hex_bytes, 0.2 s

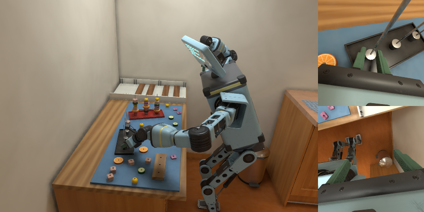R 361 566 1831, 0 100 0, 9 0 100, 110. L -179 832 1153, -62 67 40, 54 -1 84, 27. Base. Camera 1761, 1 45 89, 100 -2 0

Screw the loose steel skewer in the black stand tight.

80080080080080080000080D7F37FB6ED80790CFFF800800800
